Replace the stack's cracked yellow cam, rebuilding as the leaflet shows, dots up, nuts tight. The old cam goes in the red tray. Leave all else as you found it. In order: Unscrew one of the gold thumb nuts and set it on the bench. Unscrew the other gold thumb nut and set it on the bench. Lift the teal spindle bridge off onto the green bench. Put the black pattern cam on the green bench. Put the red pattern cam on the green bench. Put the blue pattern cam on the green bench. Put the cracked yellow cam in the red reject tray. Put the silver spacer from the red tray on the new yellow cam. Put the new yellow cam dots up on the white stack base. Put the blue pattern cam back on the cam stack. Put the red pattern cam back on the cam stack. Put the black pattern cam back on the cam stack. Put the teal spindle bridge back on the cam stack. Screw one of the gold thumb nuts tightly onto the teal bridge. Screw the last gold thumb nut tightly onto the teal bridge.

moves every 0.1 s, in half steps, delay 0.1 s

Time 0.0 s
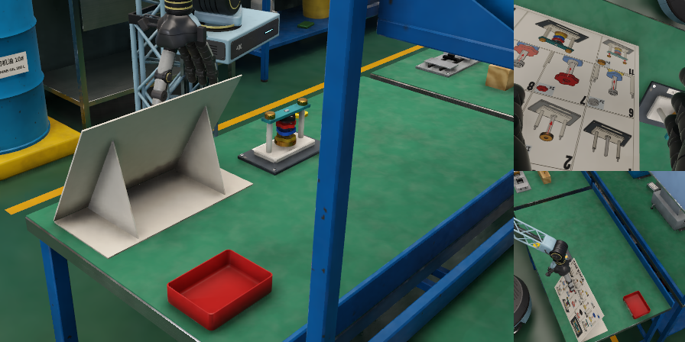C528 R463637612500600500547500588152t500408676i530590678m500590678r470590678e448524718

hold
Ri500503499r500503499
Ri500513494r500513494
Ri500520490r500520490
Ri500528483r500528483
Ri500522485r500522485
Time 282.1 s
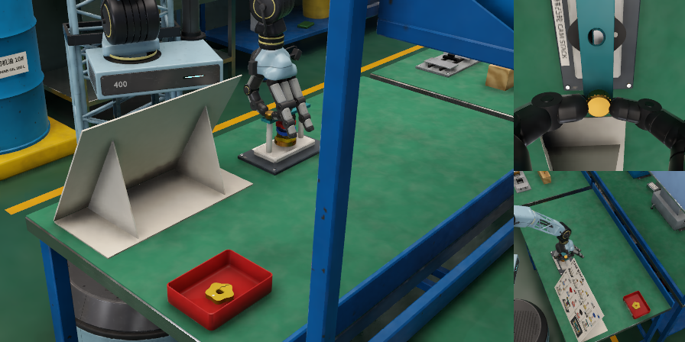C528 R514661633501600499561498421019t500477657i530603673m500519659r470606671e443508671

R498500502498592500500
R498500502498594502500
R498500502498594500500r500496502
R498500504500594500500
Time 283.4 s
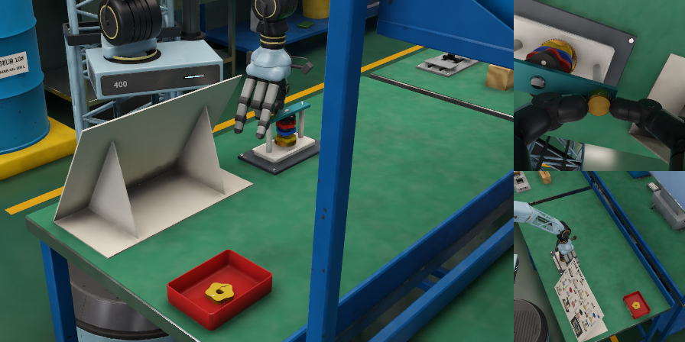C528 R513661633498600498453497412020t500477658i530603674m500520660r470597676e449507678

R498498500500460500500t500499500
R500498498500428500500t500499500i500499501m500500499
R500500496502412500500t500496500i500501500m500503499r500501499
R502500498502410500500t500496500m500504500
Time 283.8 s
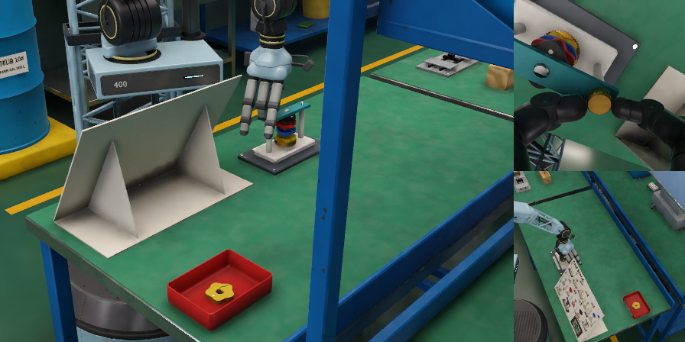C528 R513661633499600497478497402023t500476658i530605672m500522660r470598676e448507678

R502500498500410500500m500504500
R500500498500408500500i500509494m500502500r500511493e481502477
R500500500502408500500i500514490r500516490
R500502498502408500500r500516490
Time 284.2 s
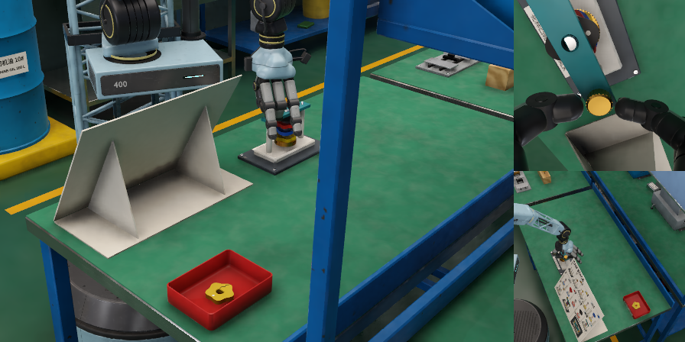C528 R514661633500600498542498409030t500472657i530607671m500526660r470601674e445508674

R502502500502406500500i500510492r500515489
R502500500502406500500i500508493m500500501r500511492
R502500498502408500500r500507494
R502500500500408498500r500504497
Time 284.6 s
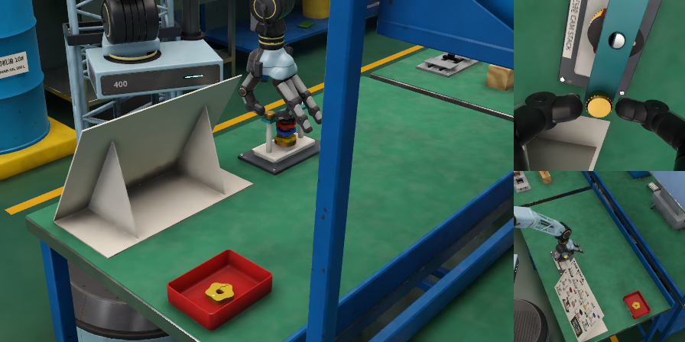C528 R514661633501600499589499455031t500472657i530621660m500526660r470621661e441509669

R502502502500410498500
R500500500500436500500i500501499r500503497
Rr500501498
Rr500501499
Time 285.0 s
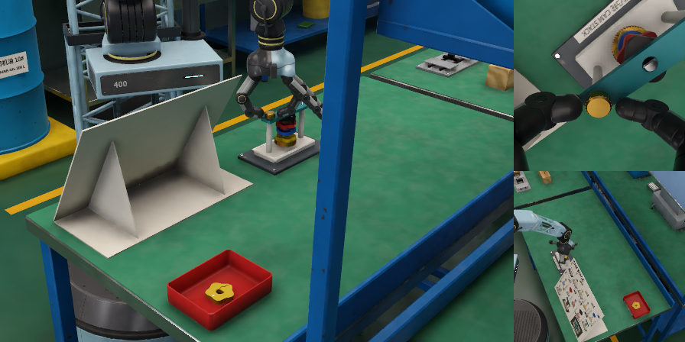C528 R514661633502600500599498513031t500472658i530624657m500526660r470624658e438510664

hold
R500500500t500501501m500499500
Rt500505501m500495500
Rt500505500m500495500
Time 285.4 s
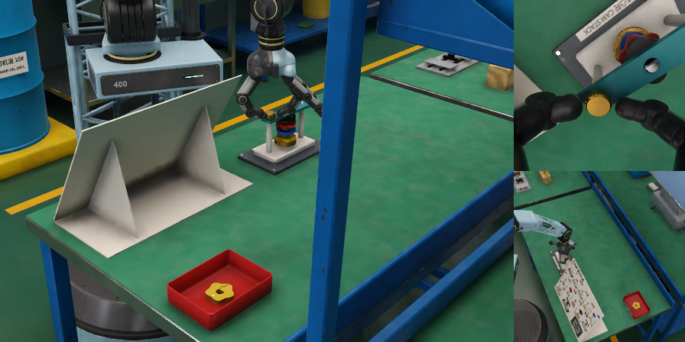C528 R514661633502600500599498514030t500472658i530624657m500525660r470625657e438510664

R500500502t500505500m500495500
R500500502500502500500t500499499m500499499
Rt500501498i500498502m500496497r500497503
R500500500500504500500t500504497i500493506m500491495r500493506
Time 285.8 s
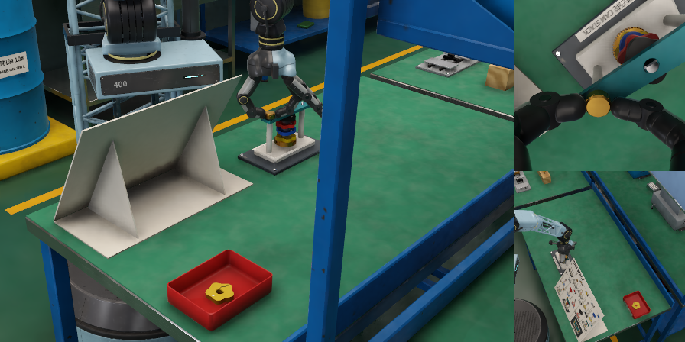C528 R514661633502600500599498513023t500475658i530624657m500521660r470625657e438510664

R500500500500532500500t500507496m500488494r500493506
R498500500500566500500i500492506m500490496r500492506
R498498500500588500500t500509497i500492506m500488495r500492506
R498498500500594500500i500492506r500492506
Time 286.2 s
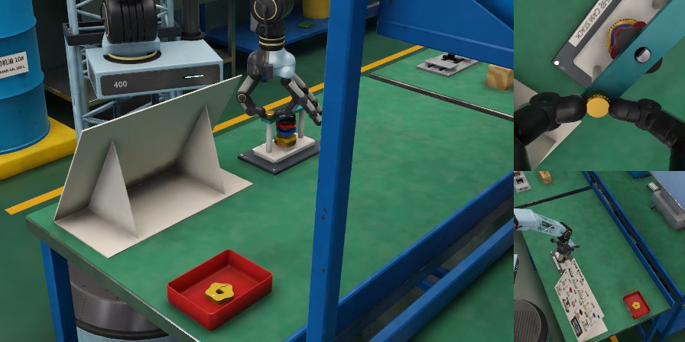C528 R514662633502600500599498483020t500476657i530616664m500519659r470616664e440509666

R496498500498594500500i500492505m500487495r500492505
R496500500498594500500i500492505r500492505
R498500502498594500500i500492505r500492505
R498500502500594500500i500492505m500486494r500492505
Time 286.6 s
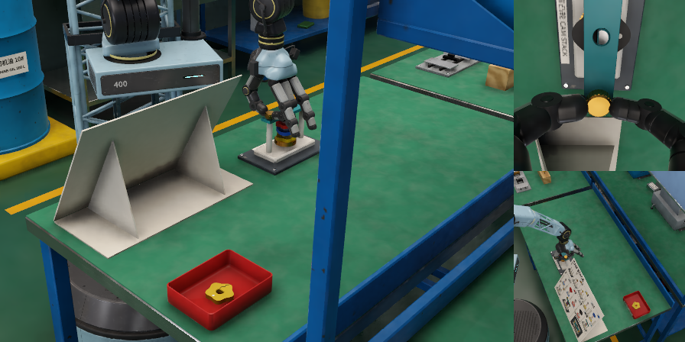C528 R514662632501600498566498425019t500477657i530607670m500519659r470607670e443508671

R498500502500592500500i500492504r500493504e513498513
R498500502500592500500
R498500502498594500500
R498500504498594502500i500496502r500498501
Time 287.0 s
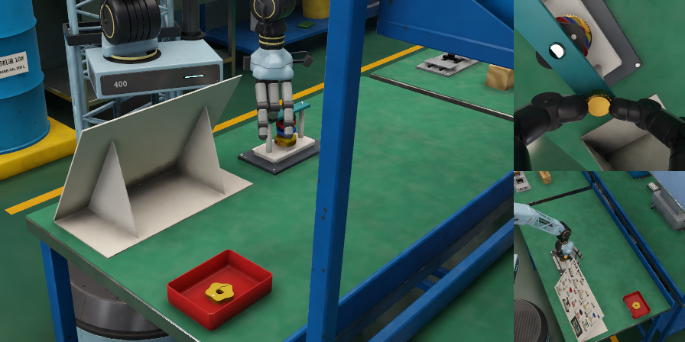C528 R513662633500600498505498400019t500477657i530598675m500519660r470599675e446507675

R498500504498590502500
R498500504500562500500
R498500502500528500500
R498500502
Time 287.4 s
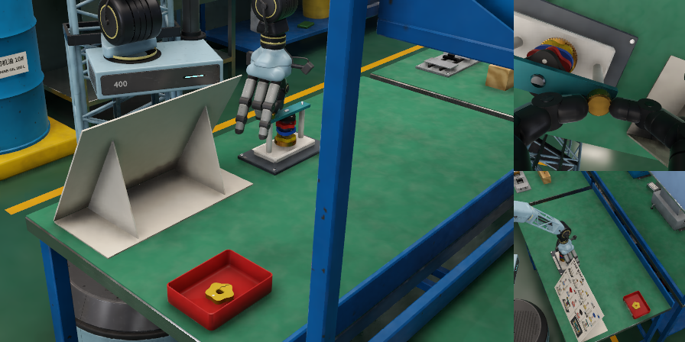C528 R513661633498600498454498411019t500477657i530595677m500519660r470598675e449507678

hold
Rt500506497m500488494
Rt500503499m500495498
R500500502500496500500t500499500m500499500
R498498502m500501500
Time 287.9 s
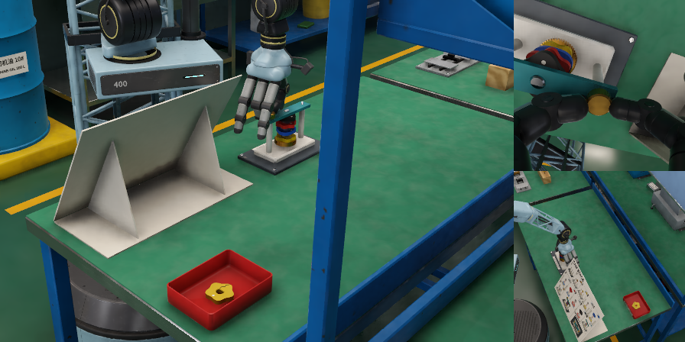C528 R513661633498600498453497412020t500477657i530594677m500520660r470598675e450507678

R498498502500494500500t500499500
R500498500500468498500t500499500
R502500498500434498500t500497500m500501500
R500500498500414500500t500496500m500503499
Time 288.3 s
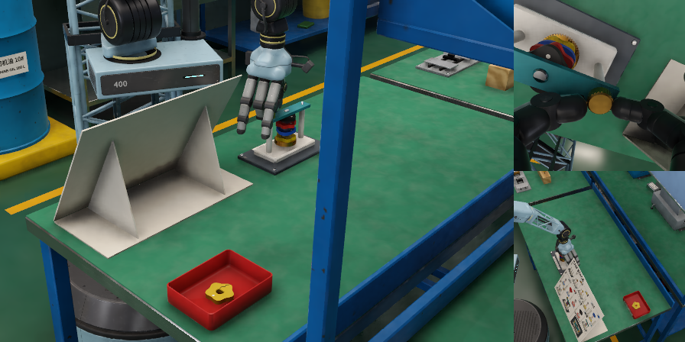C528 R513661633499600498468498405023t500476657i530594677m500522661r470598675e449507678

R500500498500410500500m500504499
R502500498500410500500
R502500498502410500500i500506497r500505497
R502500498502408500500i500517491r500515491
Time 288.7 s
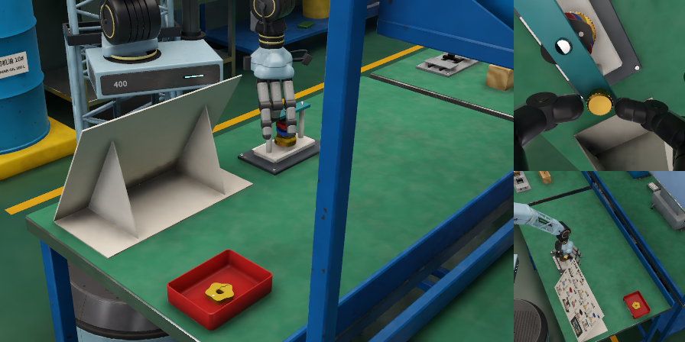C528 R513661633500600498531498405030t500473657i530594677m500525660r470598675e446507675

R502500498502406500500i500517491r500520487e479504473
R500500498500406500500i500516490r500516489
R502502500500408500500t500500501i500512491r500513490
R502502500502408500500i500510492
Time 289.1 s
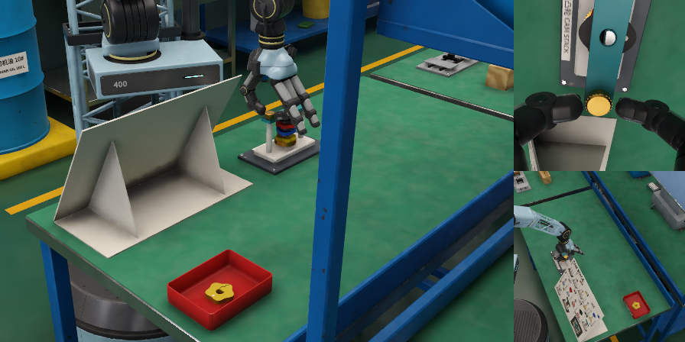C528 R514661632501600498583498445031t500472657i530614666m500526660r470617663e443508671

R502500500502408500500i500509493r500506495
R500500500502408500500i500506495
R500500502500430500500
R502500500500466500500
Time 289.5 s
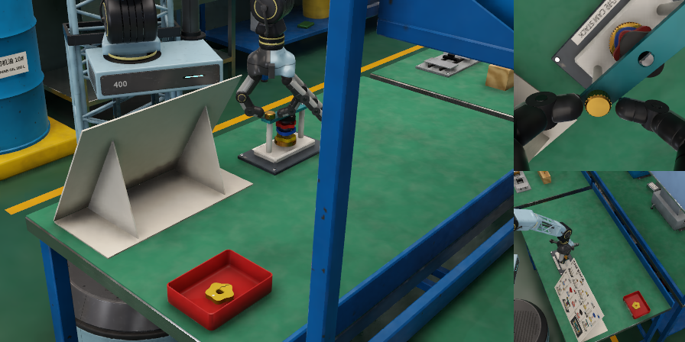C528 R514661633502600500600498507031t500472658i530624658m500526660r470624657e439509665

Ri500501499
R500500500
hold
Rt500504500m500497501
Rt500505500m500496501
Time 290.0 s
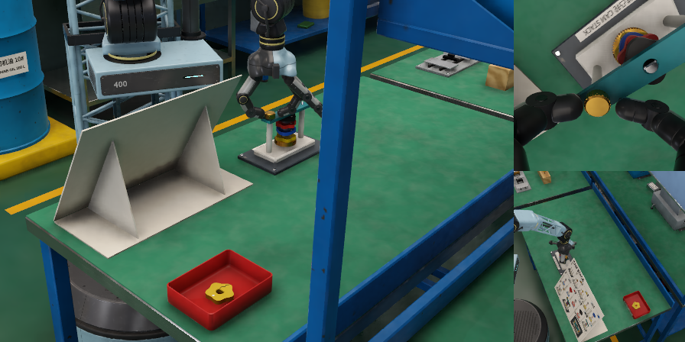C528 R514661633502600501599498515031t500472658i530623658m500526660r470624657e439510664

Rm500495500
R498500500500502500500t500499500m500495500
Rt500500499i500501499m500498499
R500500500500504500500t500503498i500499501m500494497r500496503
